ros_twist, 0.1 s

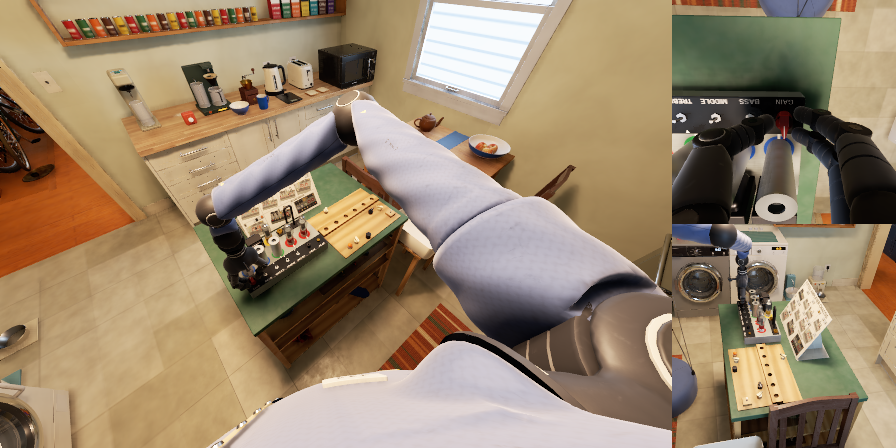R 620 173 933, 0 1 -100, -35 94 1, 23, tips 0 -24 177, 15 22 178, -15 22 178. Base. Head -17 49. Camera 149 -10 1715, 62 -20 -76, -29 -96 1

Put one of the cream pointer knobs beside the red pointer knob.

twist: {linear: {x: 0.001, y: 0.002, z: 0.068}, angular: {x: 0.00, y: 0.00, z: 0.00}}
gripper: {position: 0.024}
thumb: {thumb_x: 0.000, thumb_y: 0.000, thumb_z: 0.000}
index: {index_x: 0.000, index_y: 0.000, index_z: 0.000}
middle: {middle_x: 0.000, middle_y: 0.000, middle_z: 0.000}
cmd_vel: {linear: {x: 0.000, y: 0.000}, angular: {z: 0.00}}
head: {pan: 0.00, tilt: 0.00}
